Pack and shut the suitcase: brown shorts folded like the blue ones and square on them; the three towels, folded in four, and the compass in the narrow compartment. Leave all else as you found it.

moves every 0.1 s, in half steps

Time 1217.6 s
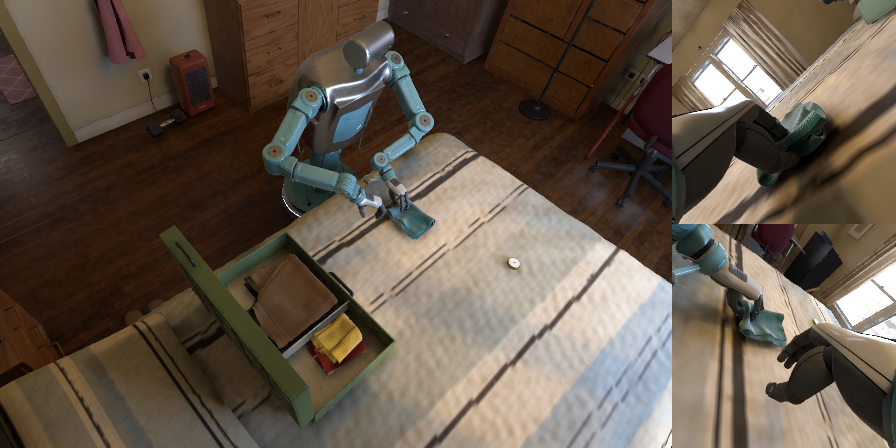C552 R558824512507600500600493506036t515521624i521572625m504572625e465777535 L596849543530588464443547567010t516467624i521443626m504442626e618803629

Lt501482494i499513494
Lt501483494i499514494m500508496
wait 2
L502496500
L504482500502502500500
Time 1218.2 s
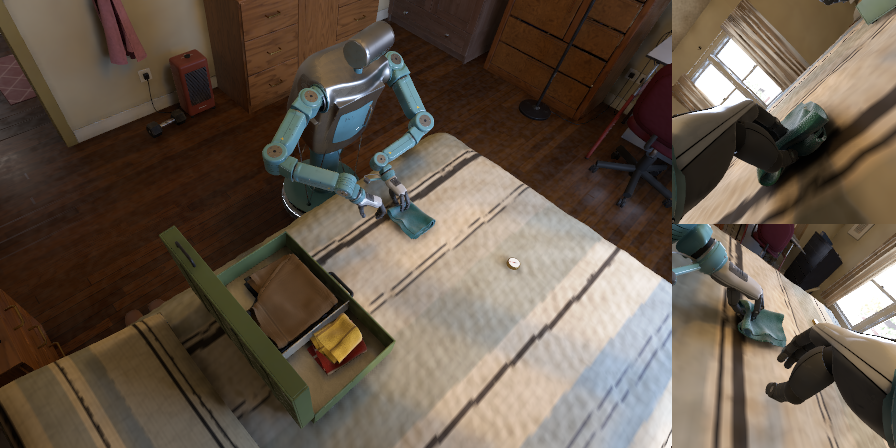C552 R558824512507600500600493506036t515521624i521572625m504572625e465777535 L596848543530588464443547568007t516465624i522444626m504442626e618803629

L504474498
L504468498502500502500
L504468498
L504470498
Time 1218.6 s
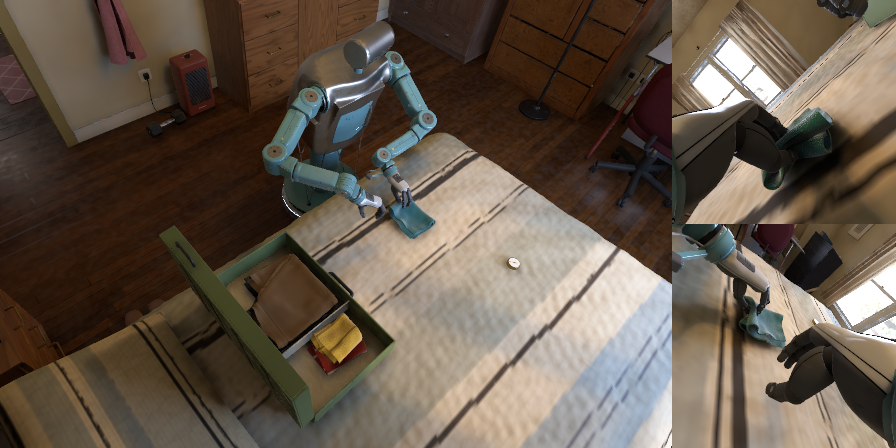C552 R558824512507600500600493506036t515521624i521572625m504572625e465777535 L597842543529589465443545568006t516465624i522444626m504443626e620800629

L500482500
hold
hold
hold
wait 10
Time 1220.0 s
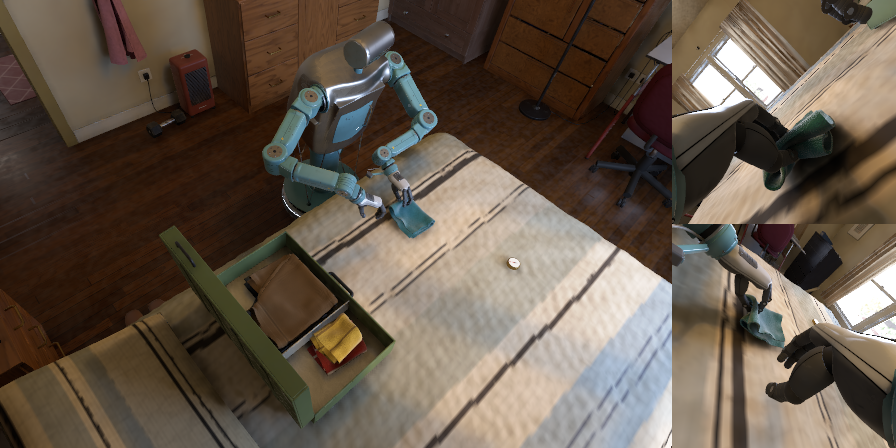C552 R558824512507600500600493506036t515521624i521572625m504572625e465777535 L597840543529589465443545568006t516465624i522444626m504443626e621799629

R494498502500502498500 L504488496502502500500
R486496501500506496500 L506476492502506500500e512478497
R480492503500508494500 L509464488502508500500i498513495e518472497
R476490503500510492500 L509458486502508502500e520472499
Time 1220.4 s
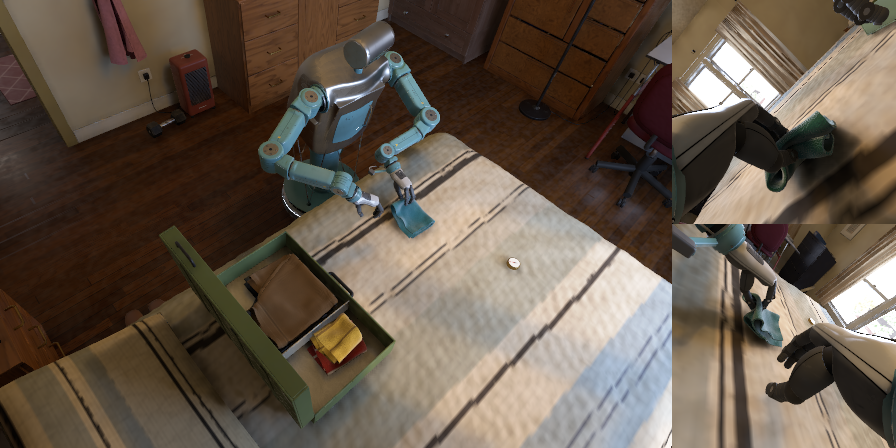C552 R555823512510599500599490502036t515521624i521572625m504572625e461777537 L598834541527590465445544571006t516465624i522444626m504443626e623796628

R474490503500510492500 L513452487502508502500e520470501
R474490505500510492500 L513450487502510502500
R474490505500510492500 L511450487502510502500
R474490505500508492500 L509452486502510502500
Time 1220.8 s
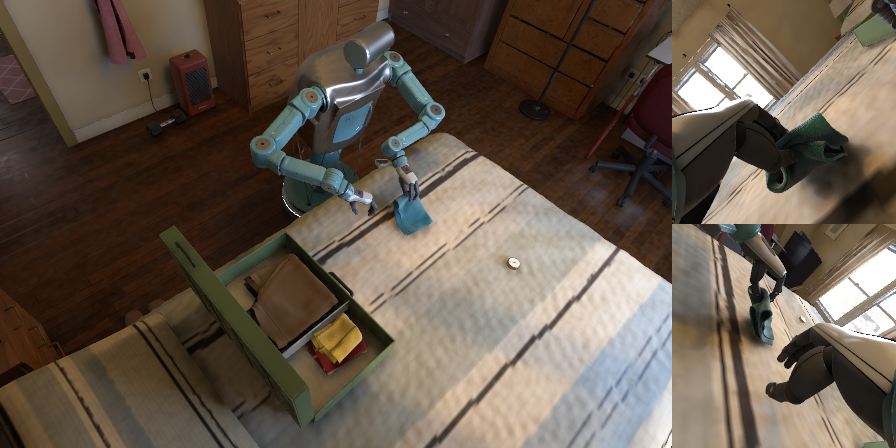C552 R550821513516599499599484495036t515521624i521572625m504572625e453774540 L600825539524591465449542575006t516465624i522444626m504443626e627790628

R474488503500506494500 L506450490500510500500
R476486503500506494500 L502450494500510500500e514468499
R476488503500506494500 L498448494500510500500
R476488501498506494500 L498448494502508500500
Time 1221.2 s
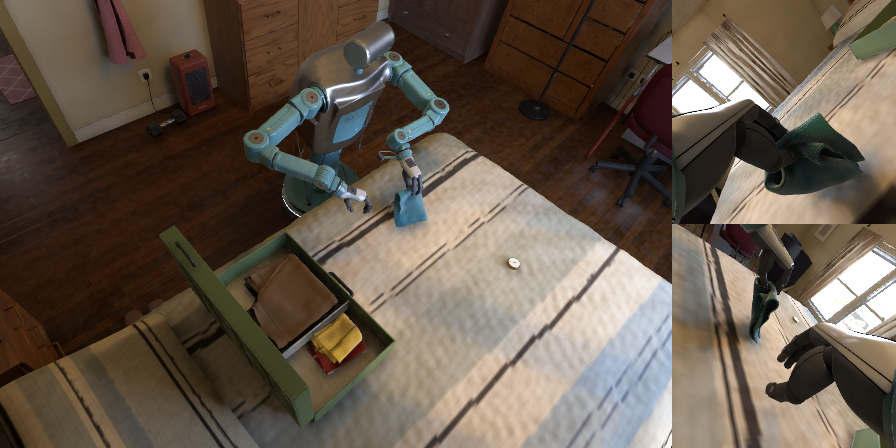C552 R544818514521598498597479490036t515521624i521572625m504572625e447772544 L601813537521591464455542579006t516465624i522444626m504443626e630783628

R474486501498506496500 L500448494502508502500
R476486503500506496500 L500448496500510502500
R476486503500506494500 L500450496500510500500
R476486501500506494500 L498450496500508500500e506466498
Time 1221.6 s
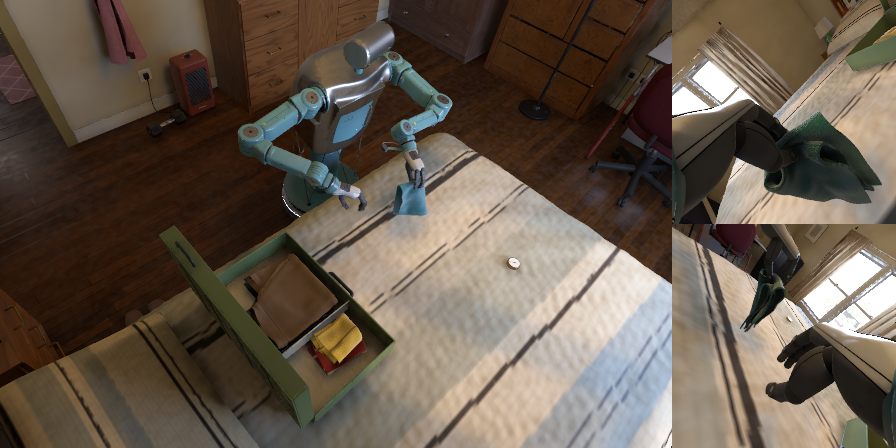C552 R539815514524597496596475486036t515521624i521572625m504572625e441768549 L601803536518591463460541582006t517465624i522444626m504443626e631778628

R476486501500506494500 L494450498502508500500
R480484501498506494500 L490448502500508500500
R480484503498506494500 L488450505500508500500
R480484503498506494500 L488452505500508500500
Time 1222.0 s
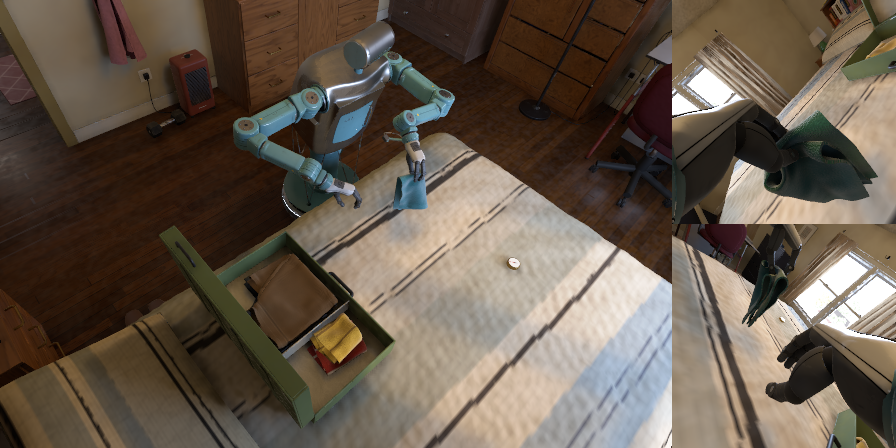C552 R535811514529596494594471481036t515521624i521572625m504572625e436765553 L599792536516591463465540585006t517465624i522444626m504443625e632772628

R480484501498506494500 L488450505500508500500
R482486501500506494500 L488452505500508500500
R486488501500506494500 L490460504500506500500e500472500
R488490501500504496500 L492470502500506500500
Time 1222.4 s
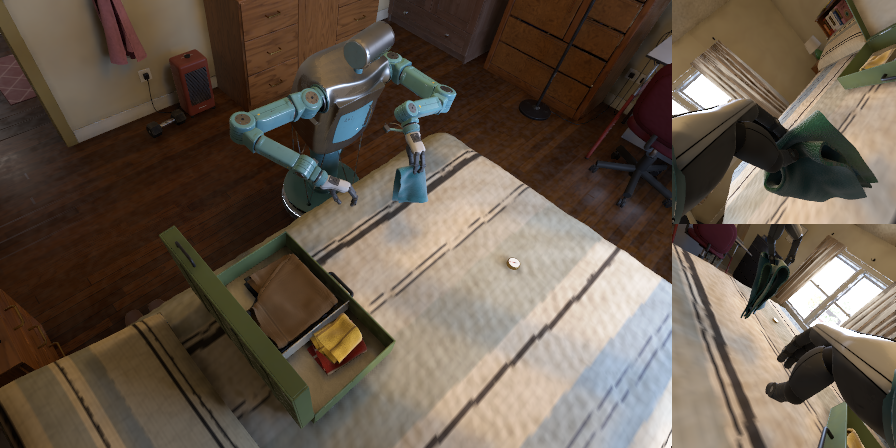C552 R531808514532594492592467478036t515521624i521572625m504572625e433762557 L596783537514591462469541586006t517465624i522444626m504444625e632766628

L496484502
hold
hold
hold
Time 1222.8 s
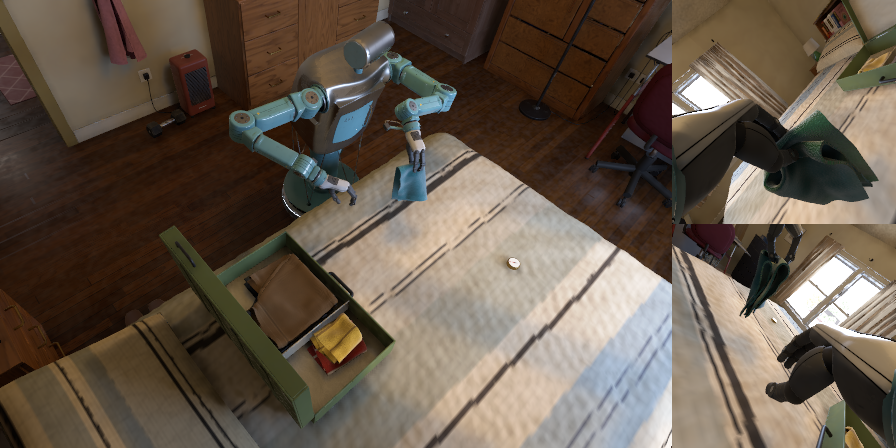C552 R531808514533594492591466477036t515521624i521572625m504572625e432761558 L596781537513591462470540587006t517465624i522444626m504444625e632765628

hold
hold
hold
hold
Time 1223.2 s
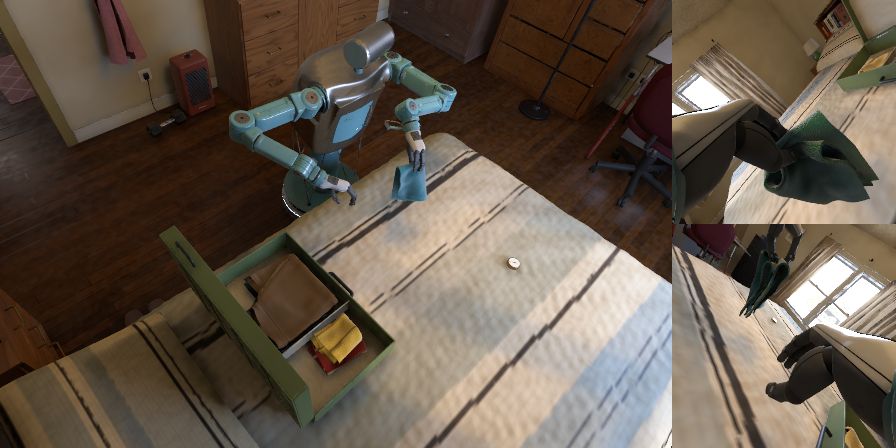C552 R531808514533594492591466477036t515521624i521572625m504572625e432761558 L596781537513591462470540587006t517465624i522444626m504444625e632765628

hold
hold
hold
hold
hold
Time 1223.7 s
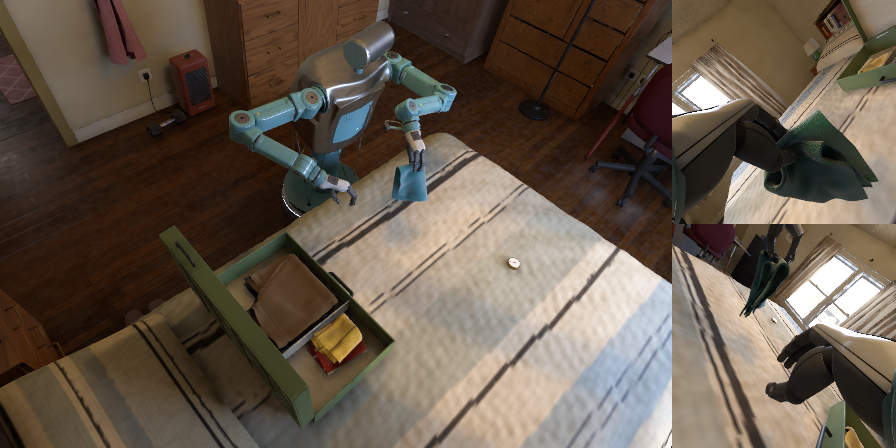C552 R531808514533594492591466477036t515521624i521572625m504572625e432761558 L596781537513591462470540587006t517465624i522444626m504444625e632765628

hold
hold
hold
R496498502502506502500 L500496500
R494498504504512506500 L500492500
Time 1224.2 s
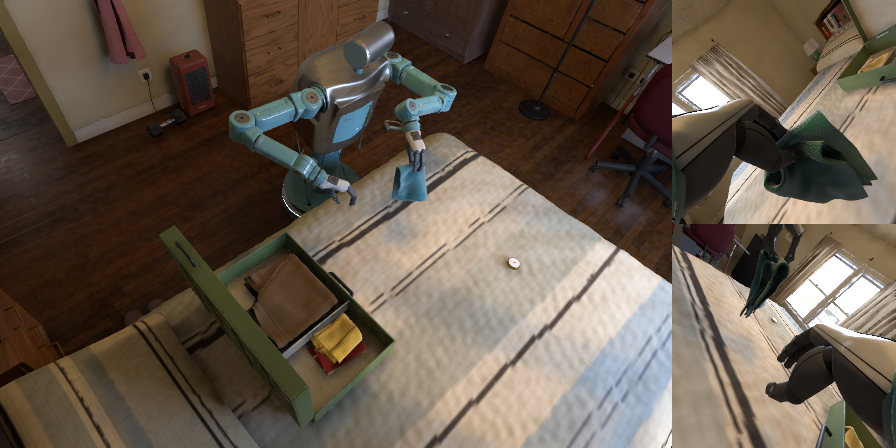C552 R531808514532594492591467476036t515521624i521572625m504572625e432761559 L596781537513591462470540587006t517465624i522444626m504444625e632765628

R490496507507520512500 L500488500
R488494509509524514500 L500486500
R488494509509526516500 L500486500
R488496507509526516500 L500486500
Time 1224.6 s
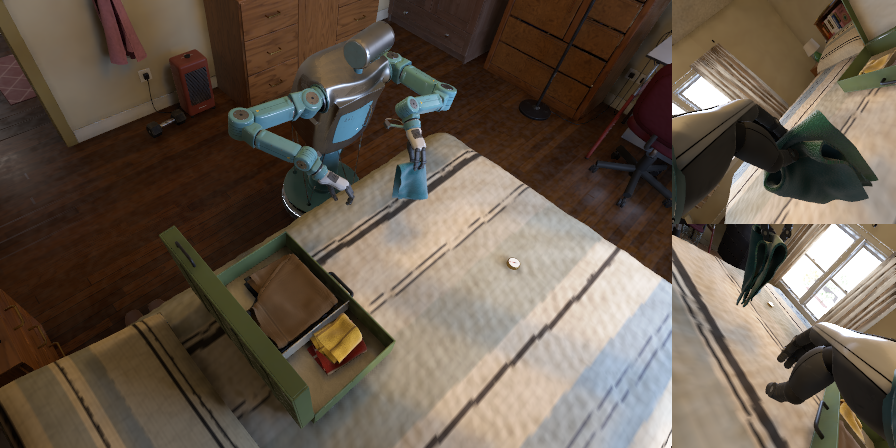C552 R528807516521598493589478460036t515521624i521572625m504572625e431759560 L596779537513591462470540587006t517465624i522444626m504444625e632764628

R490496507509528516500 L500486500
R488494507509528516500 L500486500
R488494507509526516500 L500486500
R488496507509526514500 L498486500
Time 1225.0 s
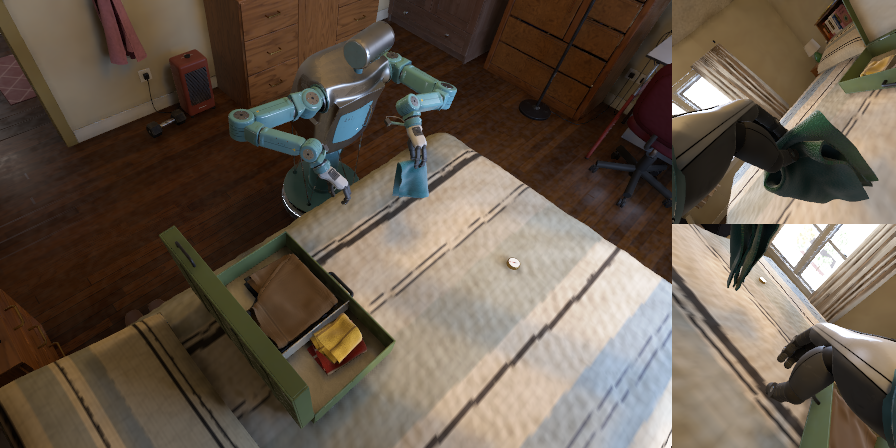C552 R524806518508600497581492442036t515521624i521572625m504572625e432760558 L596776537513591462470540587006t517465624i522444626m504444625e632762628

R488496507509526514500 L498486500498500500500
R488494507509526516500 L500486500
R490496507509522514500 L500488500
R492498506505516510500 L500492500
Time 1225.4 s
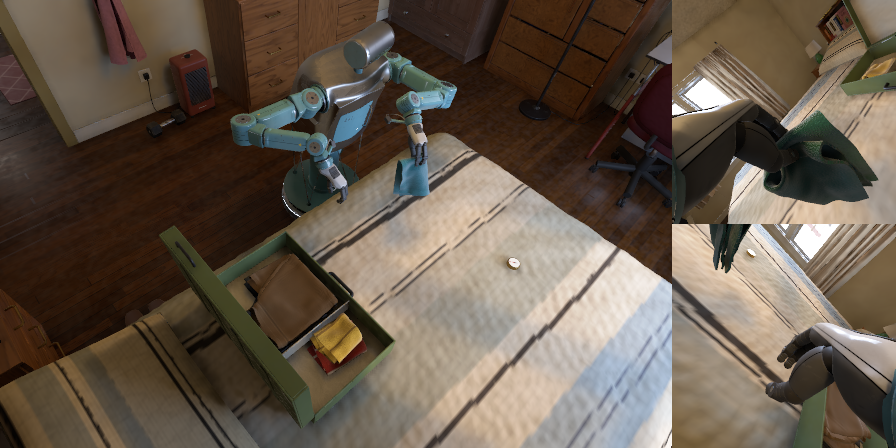C552 R522805520498600503569504427036t515521624i521572625m504572625e435762554 L596773537513591461470541586006t517465624i522444626m504444625e632761628

R496498502504508506500
hold
R500500500500500500500
hold
